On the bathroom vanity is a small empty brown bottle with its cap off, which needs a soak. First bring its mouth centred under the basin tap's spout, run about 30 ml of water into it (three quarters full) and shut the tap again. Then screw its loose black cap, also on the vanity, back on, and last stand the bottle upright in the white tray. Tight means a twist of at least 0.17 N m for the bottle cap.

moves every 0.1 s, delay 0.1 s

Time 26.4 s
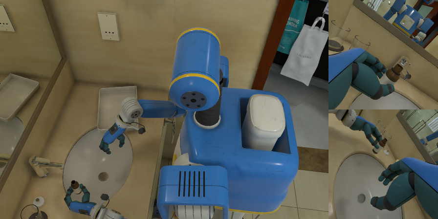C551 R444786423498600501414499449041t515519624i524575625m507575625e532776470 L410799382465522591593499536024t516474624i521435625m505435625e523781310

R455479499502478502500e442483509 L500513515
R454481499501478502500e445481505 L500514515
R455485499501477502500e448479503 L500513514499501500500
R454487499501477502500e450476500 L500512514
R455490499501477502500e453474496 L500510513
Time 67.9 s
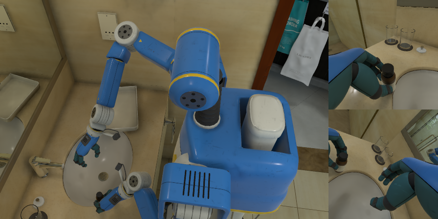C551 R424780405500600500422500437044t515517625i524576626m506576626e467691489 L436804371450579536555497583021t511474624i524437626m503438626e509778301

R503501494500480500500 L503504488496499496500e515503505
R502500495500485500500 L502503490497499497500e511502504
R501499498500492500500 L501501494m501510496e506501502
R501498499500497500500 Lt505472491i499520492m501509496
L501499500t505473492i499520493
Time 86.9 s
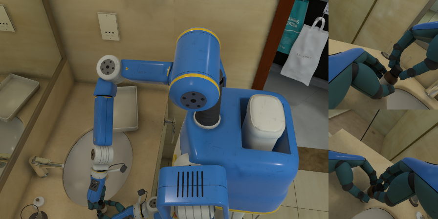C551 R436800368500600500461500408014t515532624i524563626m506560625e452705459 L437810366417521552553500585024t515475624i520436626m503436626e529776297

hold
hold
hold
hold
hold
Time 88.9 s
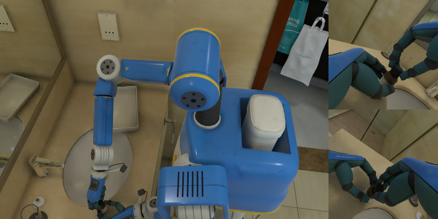C551 R436799368500600500461500408015t514532624i524562626m506560626e452705459 L437810366417521552553500585024t515476624i520436626m503436626e529776297

Rt503518494i498488496m500492496
Rt503517494
Rt502517495i498489497
hold
hold
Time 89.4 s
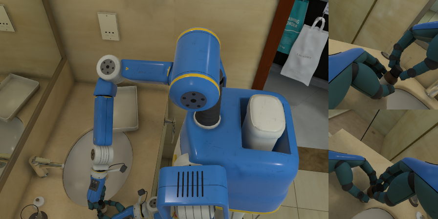C551 R436800368500600500461500408015t515531624i524563626m506560625e452705459 L437810366417521552553500585024t515476624i520436626m503436626e529776297

hold
hold
hold
Rt501516495m500493497
hold
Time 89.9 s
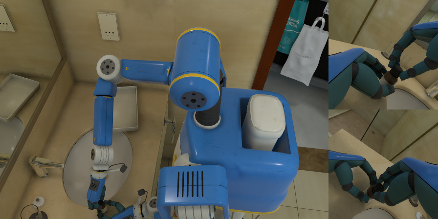C551 R436799368500600500461500408015t515531624i524563626m506560625e452705459 L437810366417521552553500585024t515476624i520436626m503436626e529776297

hold
hold
hold
hold
hold
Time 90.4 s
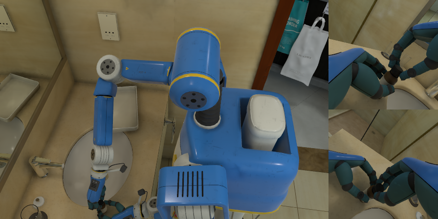C551 R436799368500600500461500408015t514531624i524563626m506560625e452705459 L437810366417521552553500585024t515476624i520436626m503436626e529776297

hold
hold
hold
hold
hold
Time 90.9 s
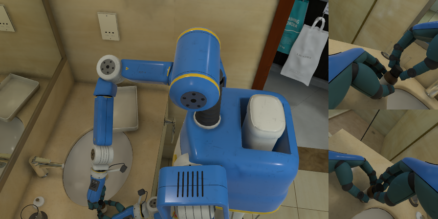C551 R436799368500600500461500408015t514531624i524563626m506560625e452705459 L437810366417521552553500585024t515476624i520436626m503436626e529776297

hold
R502500501500512500500
R502500501500524500500
R502499502500530500500e511539511
R501499502500528500500t504518494i498488496m499490496
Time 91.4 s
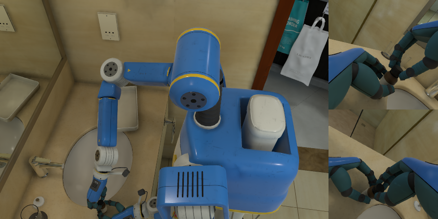C551 R436800368501600500442500419015t512532624i524562626m506561626e454713463 L437810366417521552553500585024t515476624i520437626m503436626e529776297

R501499501500518500500t505520494i498488496
Rt507520493i498487496m499488495
hold
Rt508519494
hold
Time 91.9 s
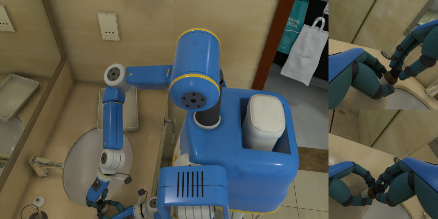C551 R436800368501600499426500433013t509533624i525560626m506561626e456721463 L437810366417521552553500585024t515476624i520436626m503436626e529776297

Rt507517495i497490497m500489496
Rm500490496
Rt507516496i497491497
R500499501500501500500t507515496m500491496
Rt507514496i498492497
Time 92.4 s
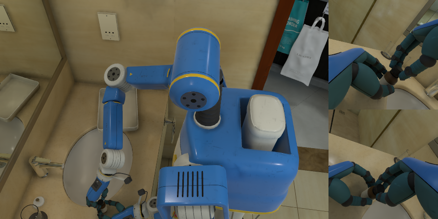C551 R436800368500600499426500433014t509532624i525560626m506561626e456721463 L437810366417521552553500585024t515476624i520436626m503436626e529776297

Rt507513497m499492497
R501499501501503500500t507512497i498493498
R501499501501504500500
R501499501500505500500t507513497i498492498 Lt503468489i500520492m501512495
R501499501500504500500
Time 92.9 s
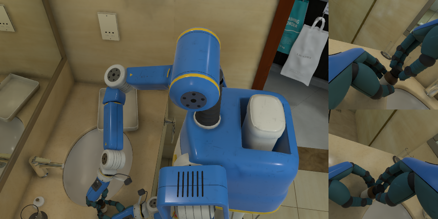C551 R436800368501600500423500436014t509532624i525561626m506561626e456722463 L437810366417521552553500585024t515476624i520437626m503436626e529776297

hold
Rt507512497m500492497
R501499501500501500500t506511497
Ri498493498
Rt506510498m500493498 L500499499500499500500
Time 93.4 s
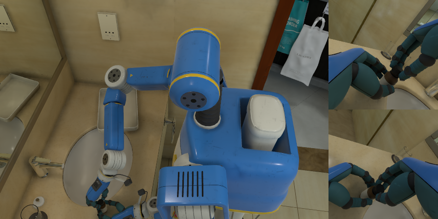C551 R436800368500600499421500438014t509531624i525560626m506561626e457723463 L437810366417521552553500585024t515476624i521437626m504436626e529776297

hold
hold
hold
Rt506509498
Rt506508498i498494498m499494497
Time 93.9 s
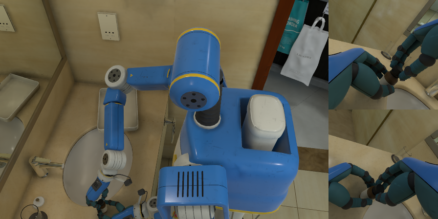C551 R436799368500600499421500438014t509531624i525560626m507561627e457723463 L437810366417521552553500585024t515476624i521437625m504436626e529776297

hold
Rt506507499m500495498
Rt506509498m500494498
Rt506512497i498493497m500493497
Ri498493498
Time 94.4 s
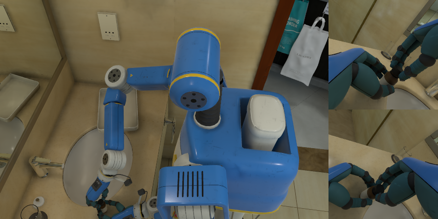C551 R436800368500600499421500438015t509531624i525560626m507561626e457723463 L437810366417521552553500585024t515476625i521437625m504436626e529776297

hold
Rt506513497i498492498m499492497
hold
hold
hold
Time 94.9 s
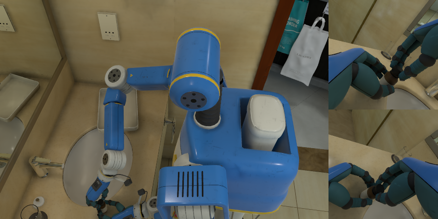C551 R436800368500600499421500438014t509531624i525560626m507561626e457723463 L437810366417521552553500585024t515476625i521437625m504436626e529776297

Rt506512497
Rt506511497m500493497
Rt506511498i498493498
hold
Rt506510498
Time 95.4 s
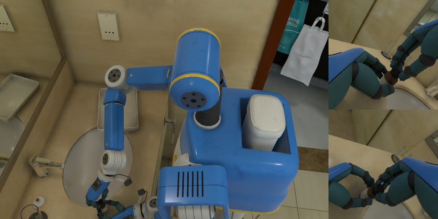C551 R436800368500600499421500438014t509531624i525560626m507561626e457723463 L437810366417521552553500585024t515476625i521437625m504436626e529776297

R501499500501493500500e497491500
R501499500501484500500t506509498i498494498m499494498
R501499501500479500500t506508498
R501499501500477500500i498494498m499495498e494476500
R501499501500484500500t504508498
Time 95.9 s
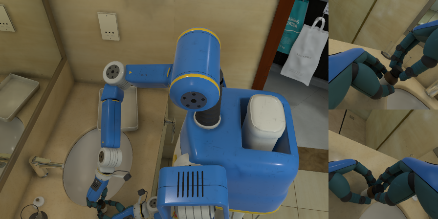C551 R436800368500600500437500422015t512531625i525561626m506560626e456718464 L437810366417521552553500585024t515476625i521437625m504436626e529776297

Rt502510498i498493498
R501499500t501512497i498491497m500494498
Rt501513496i498490497
Ri498491498
Rt501512497
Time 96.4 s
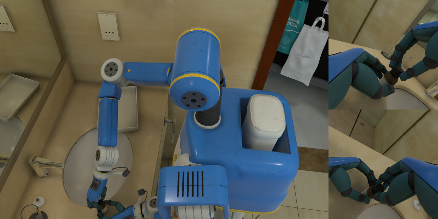C551 R436800368500600500445500416015t512531624i525561626m506560626e454714463 L437810366417521551553500585024t515476625i521437625m504437626e529776297

hold
Rt500510497i498492497m500495498
Rt500509497
Rt501508498i499493498
Rt501509498m500496498
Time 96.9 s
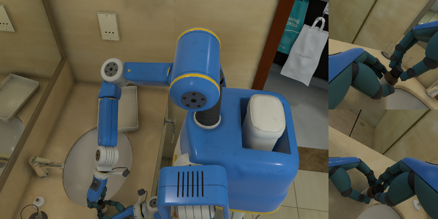C551 R436799368500600500445500417015t512531624i525561626m506560626e454714463 L437810366417521551553500585024t515476625i521437625m504437626e529776297

Rt500513497i498491498m500494498
Ri498491497
Rt499512497i498492497
Rt500511497
Rt501509498i498493498m500495498
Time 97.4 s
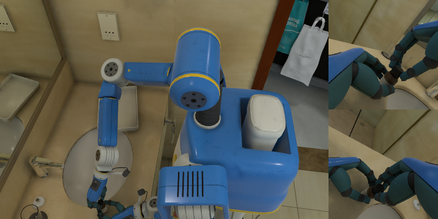C551 R436799368500600500445500417014t511531625i525561626m506560626e454714463 L437810366417521551552500585024t515476625i521437625m504437625e529776297

Rt502508498i498494498m500496498
R501499500500499500500
hold
hold
Rt501509497i499493498
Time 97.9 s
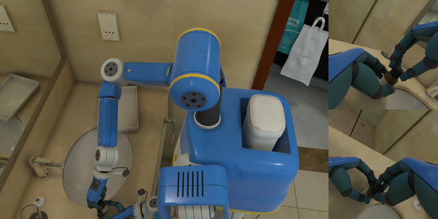C551 R436800368500600500446500416015t512531625i525562626m507560626e454713463 L437810366417521551552500585024t515476625i521437625m504437625e529776297

Rt500511497i499492498m500495498
hold
hold
hold
Rt500512497
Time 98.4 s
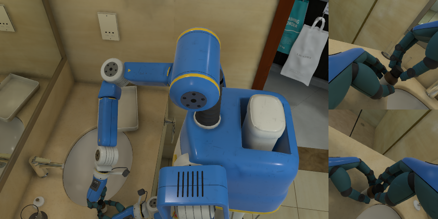C551 R436800368500600500446500416015t511531624i526561626m507560626e454713463 L437810366417521551552500585024t515476625i521437625m504437625e529776297

R501499501m500494498
hold
hold
Rt500511497m499495498
Rt501510497i498493498
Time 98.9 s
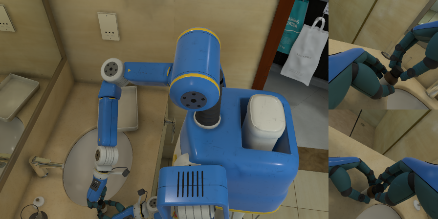C551 R436799368500600500446500416014t511531624i526561626m507560626e454713463 L437810366417521551552500585024t515476625i521437625m504437625e529776297

Rt501509498
hold
hold
hold
Ri498494498
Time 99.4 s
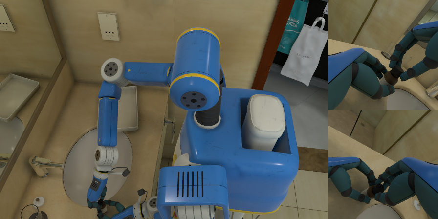C551 R436799368500600500446500416015t511531625i526561626m506560626e454713463 L437810366417521551552500585024t515476625i521437625m504437625e529776297

Rt501509498m500496498
Rt501508498
Ri498493498
Rt501509497
Rt500510497i498492498m500495498
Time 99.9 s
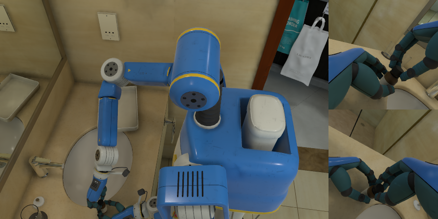C551 R436800368500600500446500416015t511531625i525562626m506560626e454713463 L437810366417521551552500585024t515476625i521437625m504437625e529776297

Rt500511497
Rt500512497m500494498
Rt501514496i498490497m500493498
Rt500512497i498491497m500494498
Rt501509498i498492498m500495498
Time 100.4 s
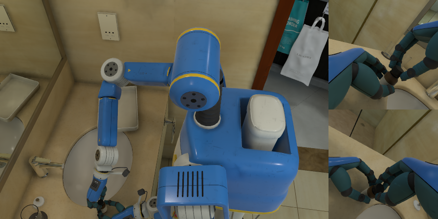C551 R436800368500600500446500416014t511532624i525562626m506560626e454713463 L437810366417521551552500585024t515476625i521437625m504437625e529776297

Ri498493498
hold
R501499501500498500500t500505499i499497499m500498499
R501499501500494500500t499500500i501500500m500501500
R501499501500491500500t500498500i500502500m500502500
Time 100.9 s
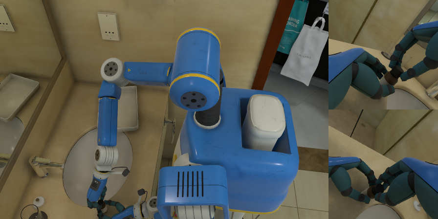C551 R436799368500600500447500415015t511531625i525562627m506560626e454713463 L437810366417521551552500585024t515476625i521437625m504437625e529776297

R501499500500490500500t500496500i500504500m500504500
R501499500500492500500t501489500i500511499m500512500
R501499500500494500500t503492500i499511498m500514499
R501499500500496500500t504495500i498508499m500510499
R500498500i498501500m500502500
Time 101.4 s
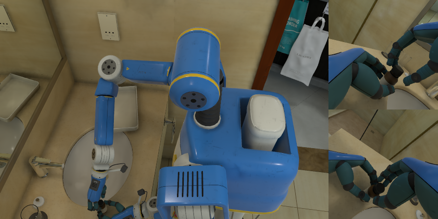C551 R436800368500600500460500408036t512522625i525573625m506573626e453708461 L437810366417521551552500585024t515476625i521437625m504437625e529776297

Ri499498500m500498500
Rt501500500
hold
hold
hold
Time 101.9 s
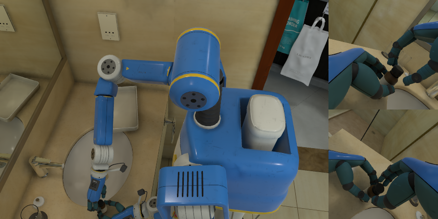C551 R436799368500600500461500408036t515522625i524572625m506572625e452707460 L437810366417521551552500585024t515476625i521437625m504437625e529776297

hold
hold
hold
hold
hold
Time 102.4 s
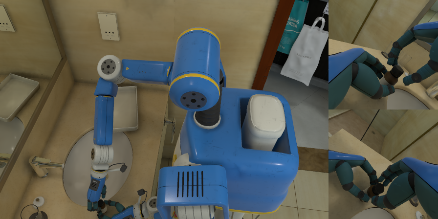C551 R436799368500600500461500408036t515522625i524572625m506572625e452707460 L437810366417521551552500585024t515476625i521437625m504437625e529776297

hold
hold
hold
hold
hold
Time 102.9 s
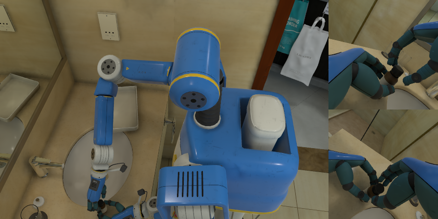C551 R436799368500600500461500408036t515522625i524572625m506572625e452707460 L437810366417521551552500585024t515476625i521437625m504437625e529776297

hold
hold
hold
hold
hold
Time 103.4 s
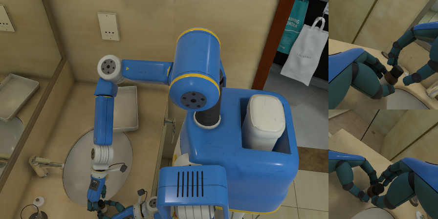C551 R436799368500600500461500408036t515522625i524572625m506572625e452707460 L437810366417521551552500585024t515476625i521437625m504437625e529776297

hold
hold
hold
hold
hold
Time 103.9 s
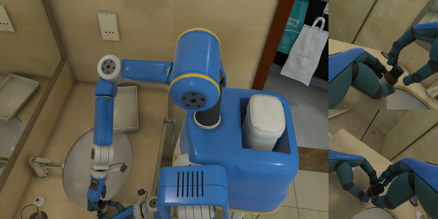C551 R436799368500600500461500408036t515522625i524572625m506572625e452707460 L437810366417521551552500585024t515476625i521437625m504437625e529776297

hold
hold
hold
hold
hold
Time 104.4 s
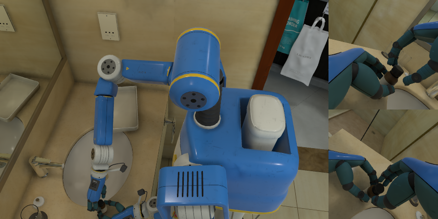C551 R436799368500600500461500408036t515522625i524572625m506572625e452707460 L437810366417521551552500585024t515476625i521437625m504437625e529776297

hold
hold
hold
hold
hold
